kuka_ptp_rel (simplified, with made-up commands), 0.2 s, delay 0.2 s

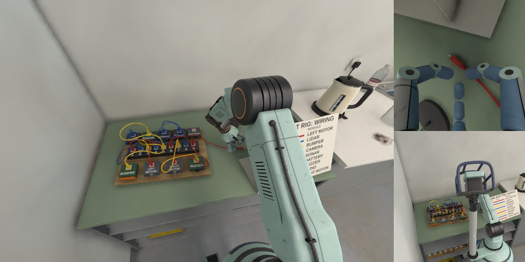R joints -2 45 91 -41 53 -48, 517 -116 891, -10 -53 -84, 15 83 -54, 22, tips 0 -19 132, 16 10 133, -16 9 133. Torso joints 302. Base. Camera 49 196 1554, 67 -12 -73, -18 -98 0

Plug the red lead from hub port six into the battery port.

PTP_REL {A1 0.49, A2 1.20, A3 -0.11, A4 -0.80, A5 -1.01, A6 0.68}
GRIP(22.1)
